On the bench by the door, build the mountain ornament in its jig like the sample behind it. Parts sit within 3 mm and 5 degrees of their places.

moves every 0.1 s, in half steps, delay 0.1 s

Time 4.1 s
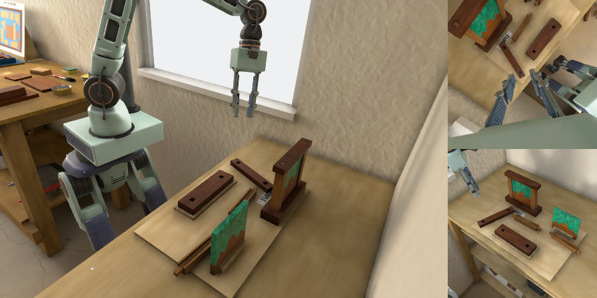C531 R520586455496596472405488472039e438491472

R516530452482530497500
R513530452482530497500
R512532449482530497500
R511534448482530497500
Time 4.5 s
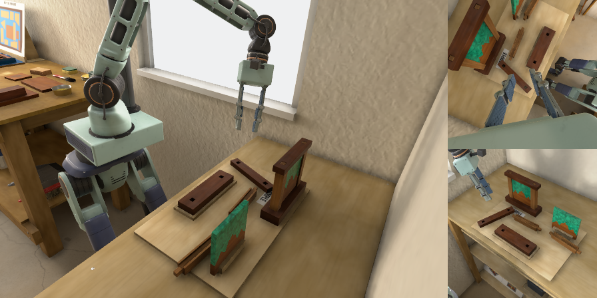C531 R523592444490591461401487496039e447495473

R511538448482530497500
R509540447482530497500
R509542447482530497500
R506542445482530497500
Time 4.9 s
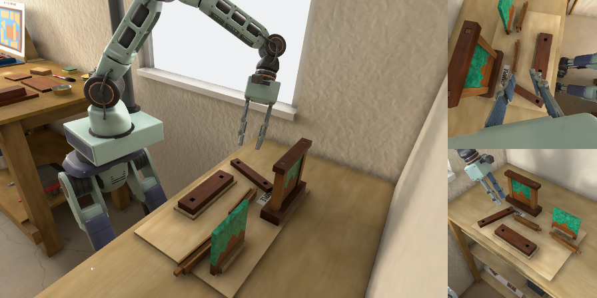C531 R525601432481586453403490521039e458501474

R506544445482530497500
R506546445481530496500
R507548450482528497500
R504550458487524498500
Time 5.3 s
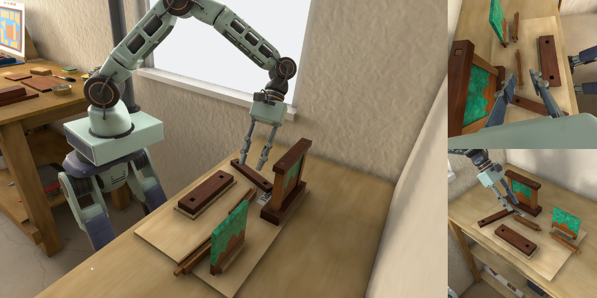C531 R526611420471580447410496544039e470511474

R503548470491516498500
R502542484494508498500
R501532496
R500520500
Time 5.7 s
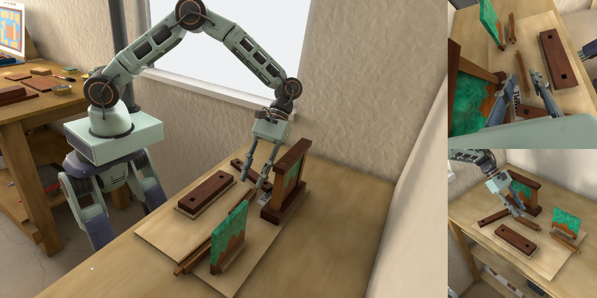C531 R527621415465577446416500554039e479520473

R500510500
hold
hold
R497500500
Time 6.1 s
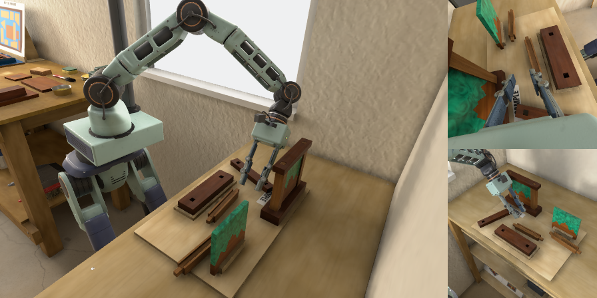C531 R527623415466577446415500553039e480521473

R482504497
R469510492
R473522493
R487532498
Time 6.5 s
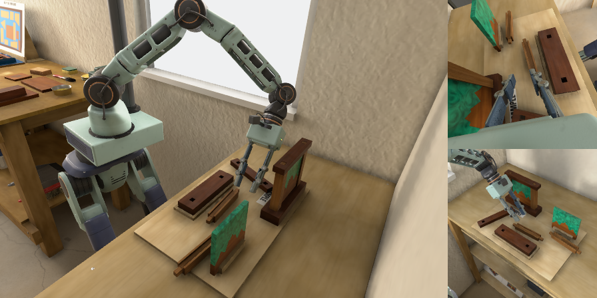C531 R522624413466577446415500553039e478519473

R496534499
R498528499
R501526498
R501524498
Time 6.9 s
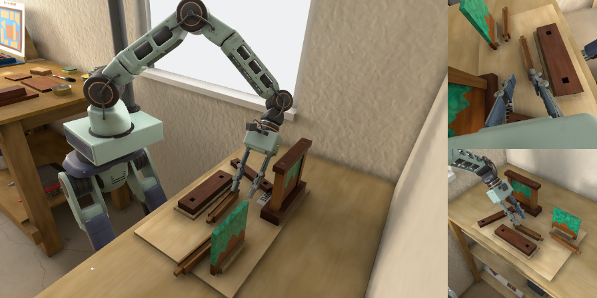C531 R521629414465576445415500553040e480521474

R501526498
R501526498500500497460
hold
hold
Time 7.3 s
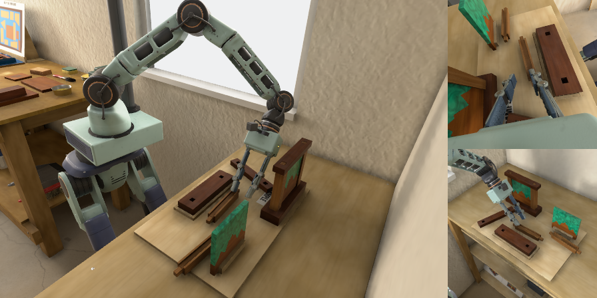C531 R521629414464576446416498554034e481522474

hold
hold
hold
hold
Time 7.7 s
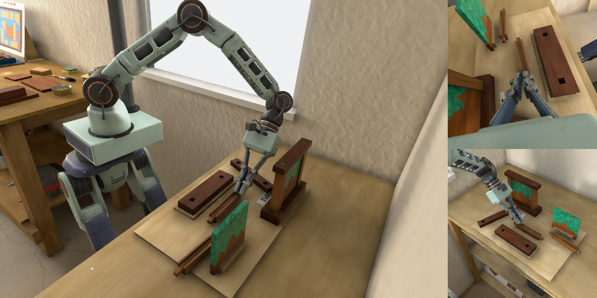C531 R520629415463575446416498554004e481523474

hold
R505504496500500500500
hold
R502504497500500500500
R501504498
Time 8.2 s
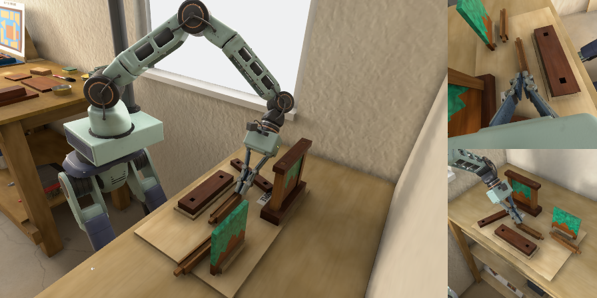C531 R520629414462575446416497554004e480523474

R501500498500500500500
hold
hold
hold
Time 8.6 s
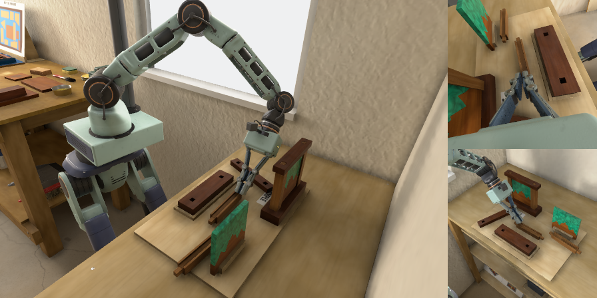C531 R520629414462575446416497554004e481522474

hold
R500500500500500500516
hold
hold
R499502502
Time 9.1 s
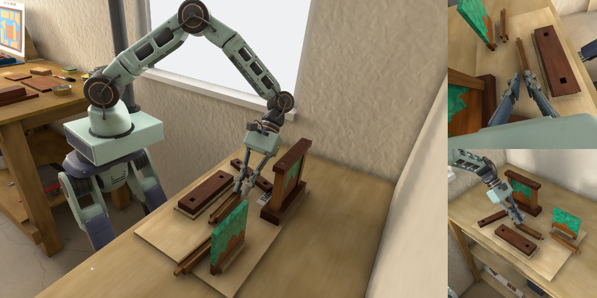C531 R521629414463575446416497554020e480522474

hold
hold
R503502500501498496500
R506498495500496493500
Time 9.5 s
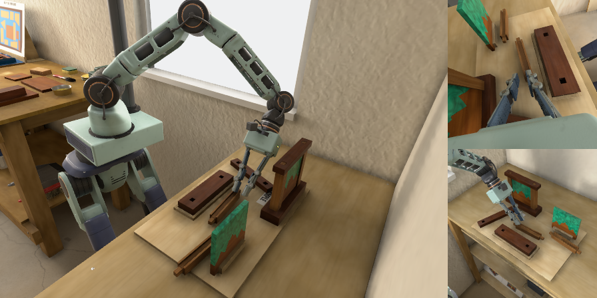C531 R520629414463575446416497554022e480522474

R506490495
R505476496
R494470495500502500512
R480474493
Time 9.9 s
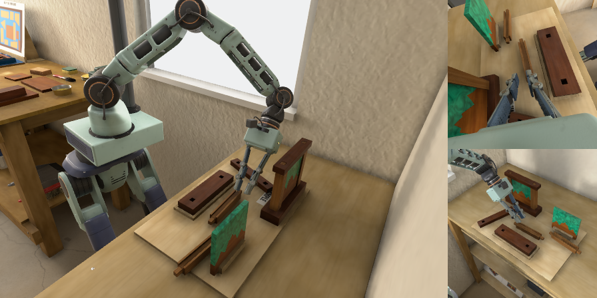C531 R521625413466576445415500553022e478520474

R471484489498502499500
R470492490498502499500
R478496493500502500500
R486498495
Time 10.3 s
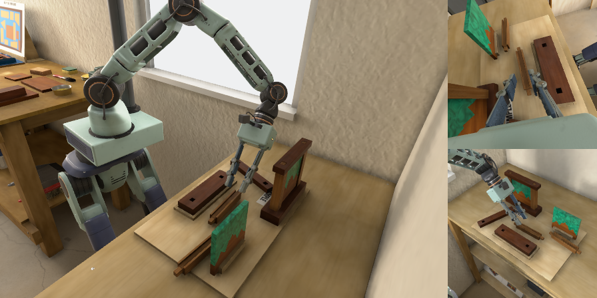C531 R515622411466576445416501554034e474515474

R492498497500502500500
hold
hold
hold
R501520498
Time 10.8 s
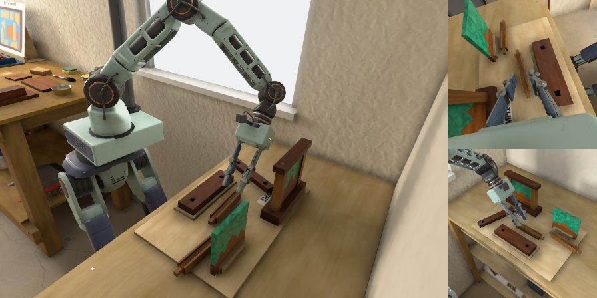C531 R514622411465577446417501555034e473514473

R501540498
R500544500500498500500
R500534500
R499522502
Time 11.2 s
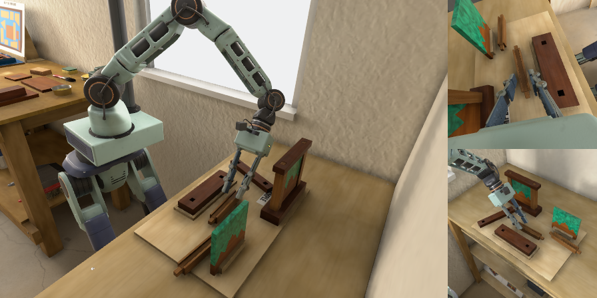C531 R514628411465576446416501555034e476517474

R500514500
R500506500
R500502500
R500502500500500500466
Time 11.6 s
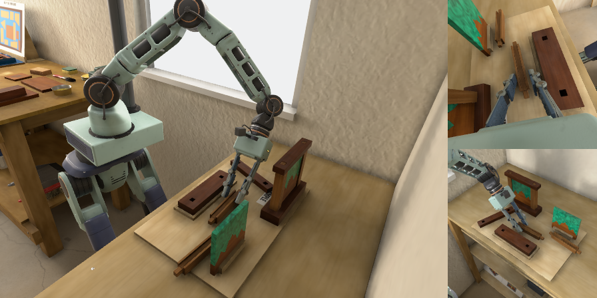C531 R514632411466576446416501554034e478519474

hold
hold
hold
hold
